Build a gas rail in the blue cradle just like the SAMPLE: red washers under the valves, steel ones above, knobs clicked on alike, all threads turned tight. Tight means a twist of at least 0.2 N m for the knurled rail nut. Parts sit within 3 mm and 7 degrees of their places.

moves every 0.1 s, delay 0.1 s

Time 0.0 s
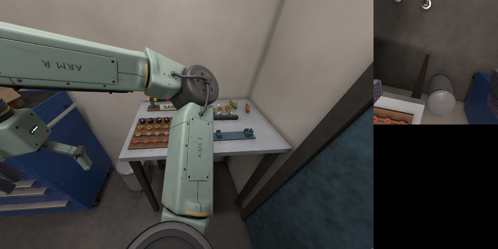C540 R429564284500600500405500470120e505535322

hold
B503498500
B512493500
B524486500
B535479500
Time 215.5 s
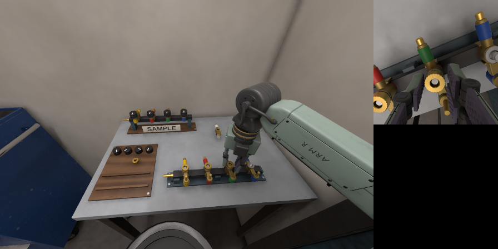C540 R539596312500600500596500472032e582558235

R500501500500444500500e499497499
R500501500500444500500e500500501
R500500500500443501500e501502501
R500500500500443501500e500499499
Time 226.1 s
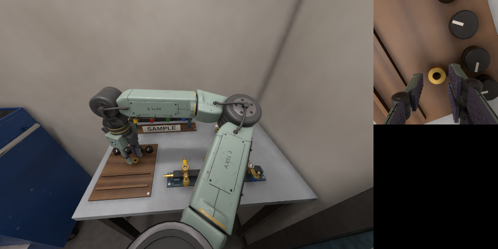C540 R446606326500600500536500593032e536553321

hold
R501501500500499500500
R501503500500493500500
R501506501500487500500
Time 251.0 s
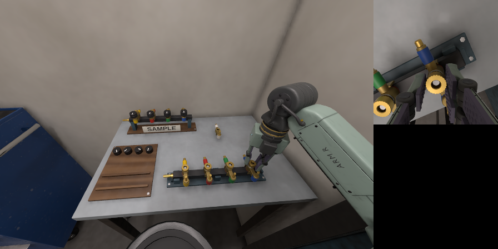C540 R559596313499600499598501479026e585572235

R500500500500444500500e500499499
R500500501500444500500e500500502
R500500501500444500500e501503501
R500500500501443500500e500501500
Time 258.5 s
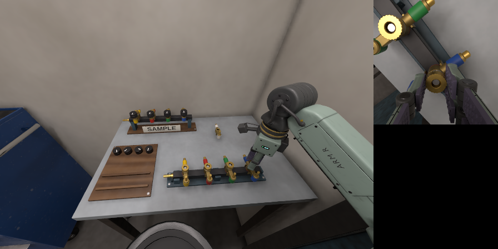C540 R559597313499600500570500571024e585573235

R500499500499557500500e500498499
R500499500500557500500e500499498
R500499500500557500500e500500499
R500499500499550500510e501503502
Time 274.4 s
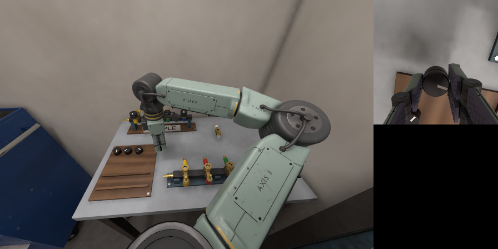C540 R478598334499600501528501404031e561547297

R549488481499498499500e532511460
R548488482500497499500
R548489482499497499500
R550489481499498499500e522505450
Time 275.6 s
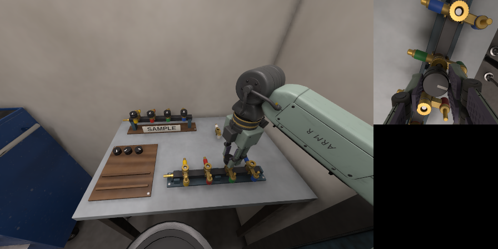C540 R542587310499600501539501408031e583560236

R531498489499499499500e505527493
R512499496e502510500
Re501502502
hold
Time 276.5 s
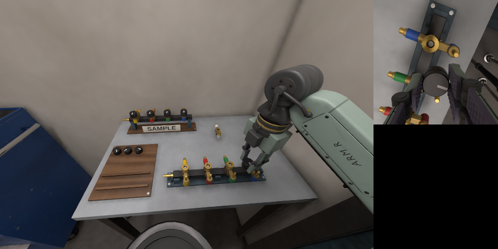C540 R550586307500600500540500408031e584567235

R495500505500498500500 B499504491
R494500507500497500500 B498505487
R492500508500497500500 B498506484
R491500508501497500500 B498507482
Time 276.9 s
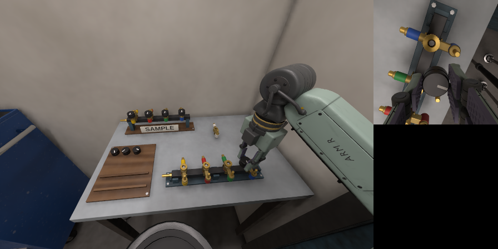C540 R548586310500600500543500410031e584566238

R490500509501496500500 B498508480
R489500510500495500500 B497508478
R488500510500496501500 B497508478
R489500509500496501500 B497508479
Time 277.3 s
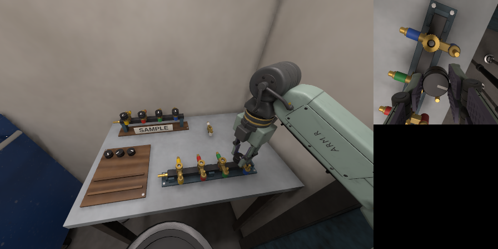C540 R543586314500600500548500412031e584565243

R489500509500496500500 B498508480
R490500508500496500500 B498507481
R492500507500497500500 B498506484
R494500505500498500500 B498505487
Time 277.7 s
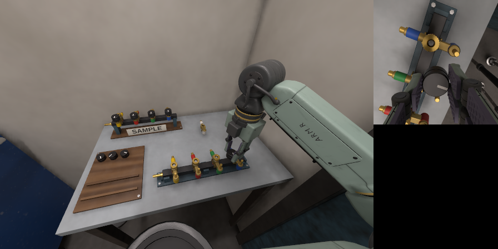C540 R539586317499600500553500415031e584564249

R495500503500498500500 B499503490
R497500502 B500502494
hold
hold
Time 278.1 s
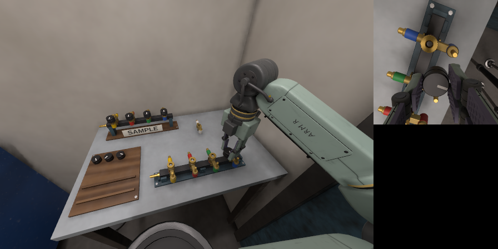C540 R537586319499600500555500417031e583563251

R499500500
hold
hold
R500492500e497486495
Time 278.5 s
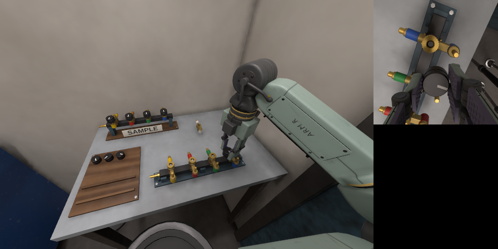C540 R537586319499600500555500417031e584563251

R502486500e494474489
R507487498e494475484
R513493497e494480480
R519504496500499500500e494484474
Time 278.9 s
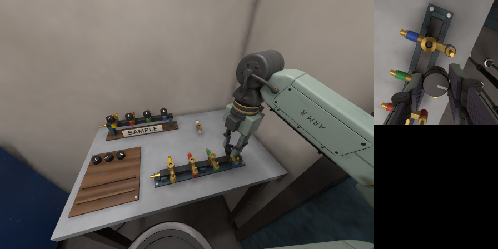C540 R539582318500600500555500417031e582555247

R522513495e493486472
R518516496e494488475
R510514498501499499500e497495486
hold
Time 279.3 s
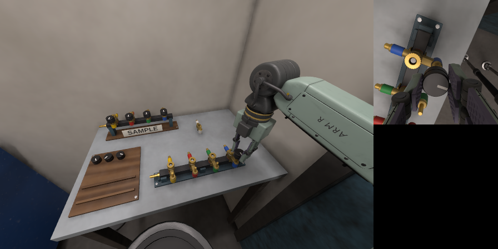C540 R547587317500600500556500417031e579549235

R501503500
hold
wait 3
R499503500
R499507500
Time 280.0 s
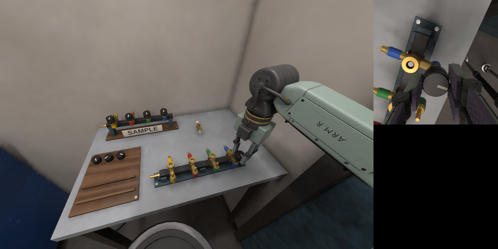C540 R547588317500600500557500418031e579549235

R499509500e503508502
R500510500e505514503
R499510500
R499509501
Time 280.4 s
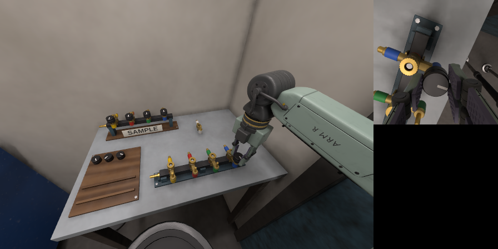C540 R547592317500600500556500417031e581553236

R499511502
R499513504
R499513504500501501500
hold
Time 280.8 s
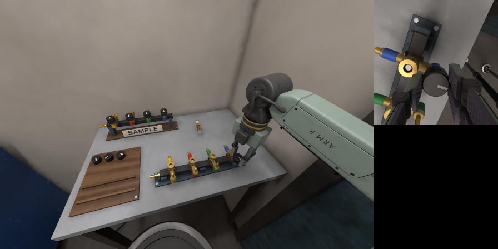C540 R547593317501600500557499418031e581553237

hold
R499509503
R499505502
R499501501
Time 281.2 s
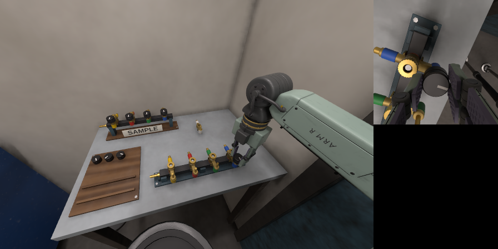C540 R547592317500600500556500417031e581553236

R499498500
R499498499
hold
hold
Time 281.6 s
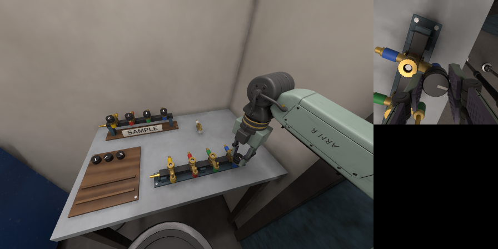C540 R547592316500600500556500417031e580553235

R500497499500500500513
hold
R500498500
R500500500
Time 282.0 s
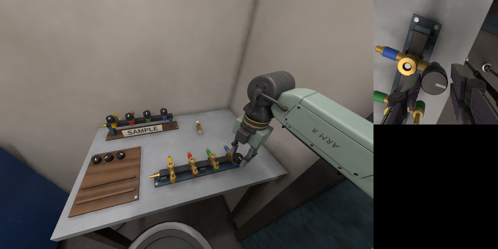C540 R547591316500600500556500417041e581553235

hold
hold
R499495500
R498486500
R492483501
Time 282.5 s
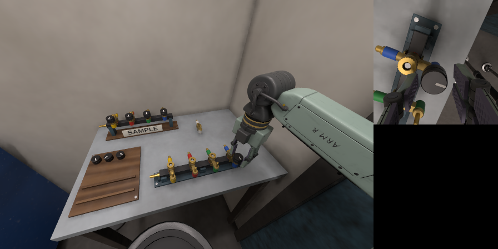C540 R546590316500600500556500417044e580551236

R481487503
R468494505
R457502507500499500500e499493527
R449506508e500498536
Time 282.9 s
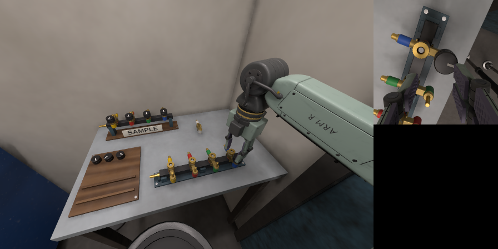C540 R536585318500600500556500417044e579547243

R447507508500499501500e498498540
R447507507500499501500e494494541
R448506507500499501500e493501548
R448507508500499500500e489499550
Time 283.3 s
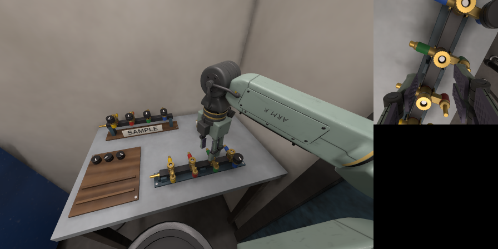C540 R514588321500600500558500418044e577546262

R448507508500498500500e485499551
R448507507e481500552
R448507508500499501500e476496548
R448507508500499501500e473498548
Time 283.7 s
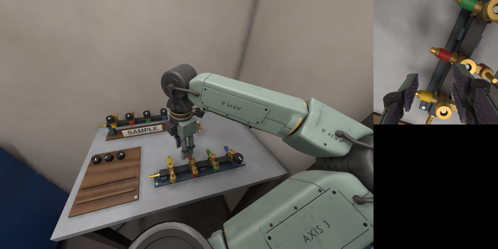C540 R491591324501600500559499419044e568544284

R447507508500499501500e469503550
R447508508500499501500e466510552
R448508508500499501500e462511549
R448508508501499501500e459504541
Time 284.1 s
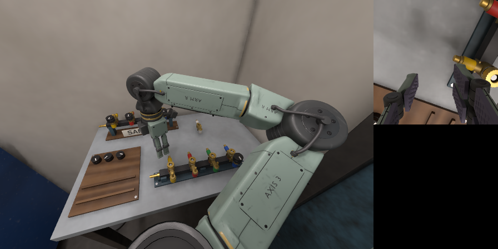C540 R469594327500600499561499420044e552546306

R448508508501499501500
R447508508e454497530
R447507508500499501500e452511533
R451508508500498501500e454515529
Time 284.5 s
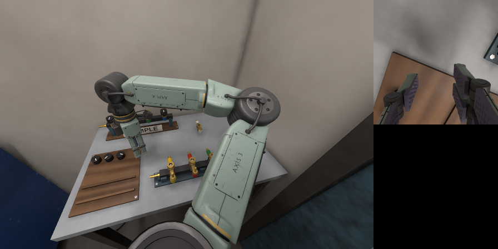C540 R446598331500600499561500421044e532547320

R455509508e458508520
R464510506e467503513
R479513504e482503507
R493512502e494506504
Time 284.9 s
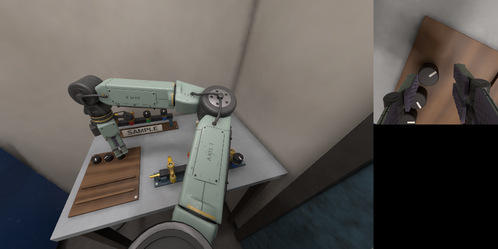C540 R429601333500600499563499422044e519549326

R499506501e500503501
Re501501500
hold
hold
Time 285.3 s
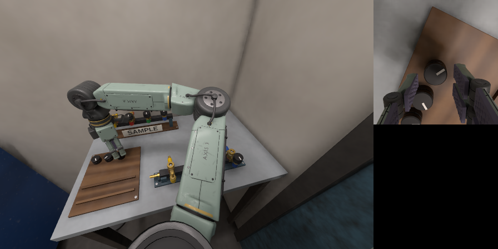C540 R427604333499600499563500422044e518551327

R500500501
R500501501
R500506501501504499500
R501512501501508499500
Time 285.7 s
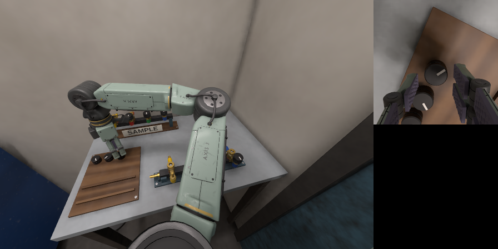C540 R427605334500600500561500421044e517550327

R500514500
R500513500500502500500
R500509500
hold
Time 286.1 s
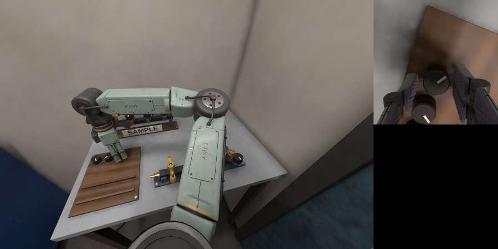C540 R427611334500600500557500418044e518552328

hold
R500499500500500500480
hold
R500500500
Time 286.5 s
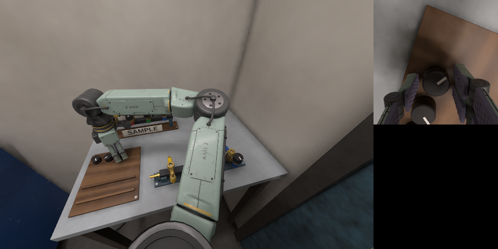C540 R427610334500600500557500418038e518552328

hold
hold
hold
hold
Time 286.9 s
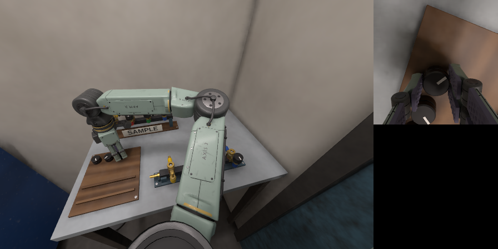C540 R427610334500600500557500418032e518552328

hold
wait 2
R501491500
R505481499500501500500
R517476496500505500500
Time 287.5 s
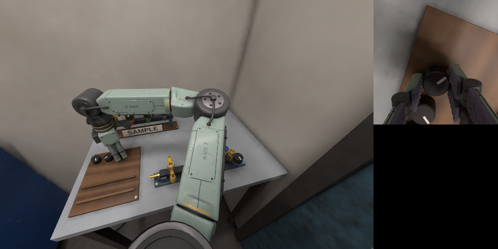C540 R428608334500600500557500418031e518550327

R530478494500509500500
R542481491500512500500
R549485489499515500500e545494476
R553486488499516499500e548497472
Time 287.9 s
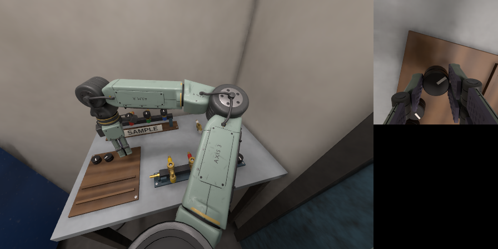C540 R442599331500600501544501410031e534545318

R553486489499516499500e546497468
R553486489499516499500e545497464
R553486488499516499500e544499461
R552487488499516499500e541501459
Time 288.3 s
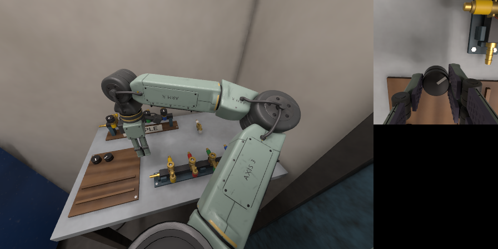C540 R464593326500600501522501402031e554545303

R554489488500516500500e540506455
R553491488500516500500e536508454
R554493489499516499500e532500445
R554494488499516499500e526494438
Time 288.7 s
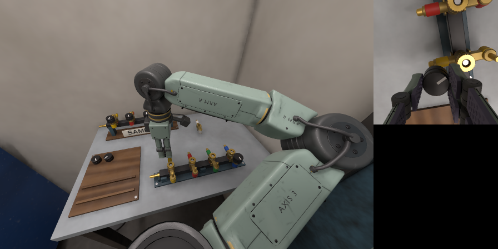C540 R484589321499600501501501400031e567547288

R554495488499516499500e522498439
R555496488500517499500e516495434
R553496489500516500500e511499439
R550496489500515500500e506502447
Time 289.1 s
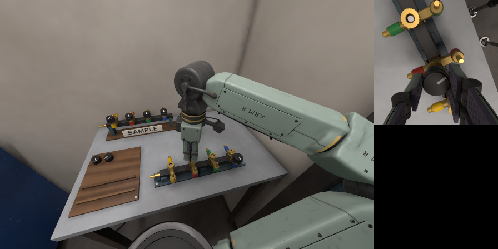C540 R510586315500600501474501403031e578546255

R543498491500513500500e502501456
R530503494499509499500
R517507497499505499500
R508506499500502499500
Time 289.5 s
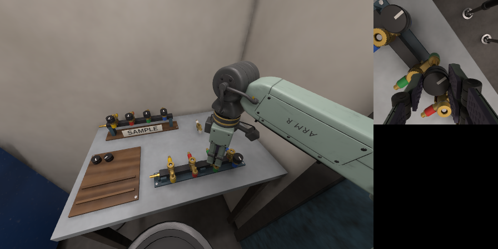C540 R526587312500600500459500409031e579547241

hold
hold
hold
hold
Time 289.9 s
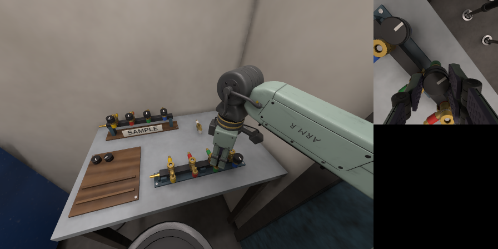C540 R528588312500600500458500409031e579548241

hold
R500504500
R500507501
R500509501
R499510500
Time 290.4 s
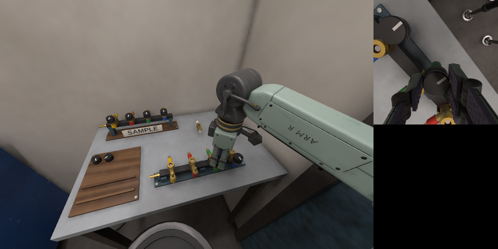C540 R528590312501600500458500409031e579549241

R499510500
R500509501
R500512502
R499515503
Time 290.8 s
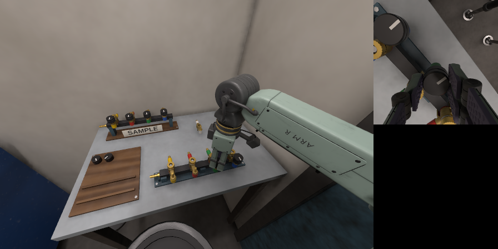C540 R527592312501600500458500409031e580549241

hold
R499515504
hold
hold
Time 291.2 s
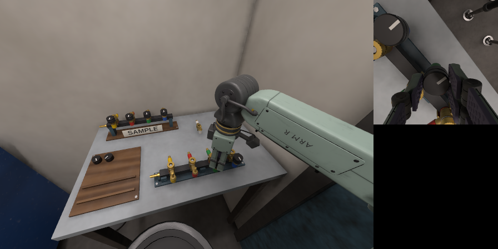C540 R527592312501600500458500409031e580549242

R499510503
R499506502
R500502501
R500499500
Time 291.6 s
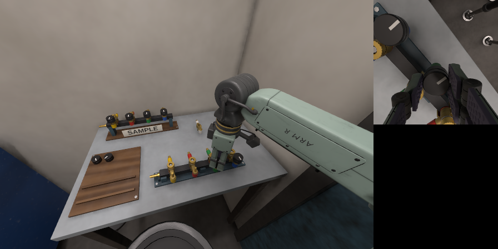C540 R527592312501600500458501409031e579549241

R500498499
hold
hold
R500498500499500500513
hold
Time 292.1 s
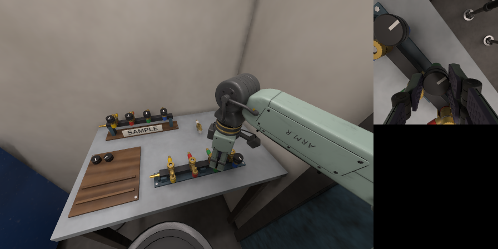C540 R527592312501600500458501409032e579549240

hold
hold
hold
hold
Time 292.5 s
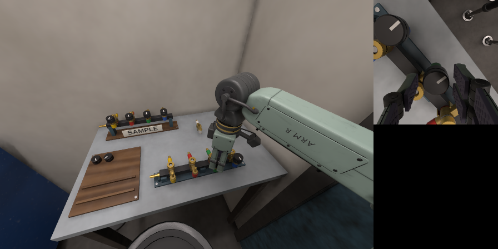C540 R527591312501600500458500409044e579548241

R499495500
R498486500
R491483501500498500500
R479487504500495501500e499495519
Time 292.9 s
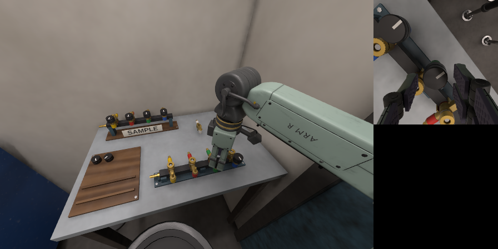C540 R526587312501600500459500409044e578546242

R466495506500492500500e499498534
R455503508500489500500e496497544
R448508509500487500500e492496552
R446509509500487501500e488499558
